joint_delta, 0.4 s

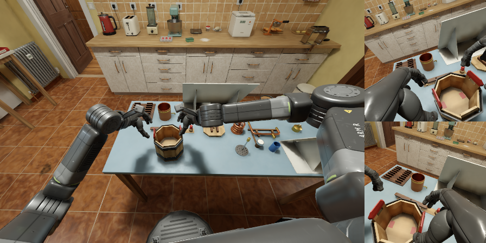R joints 87 42 -105 117 38 -56 110, 467 -63 196, 4 42 -91, 99 -12 -1, 65, tips 15 7 124, 24 87 126, 6 87 125, -10 40 66, -21 39 60. L joints 33 26 -31 116 35 -86 49, 467 84 207, -3 -36 -93, -100 6 1, 66, tips 15 -6 124, 23 -87 125, 6 -87 125, -10 -40 67, -22 -39 60. Torso joints 381. Base. Head -8 48. Camera 71 -12 672, 66 -10 -74, -14 -99 0

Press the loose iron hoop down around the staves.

R478498481480472534516501t500500500i500500500m500500500r500500500l500500500 L452464490489418532581500t500500500i500500500m500500500r501500499l500500500 T499 E499500
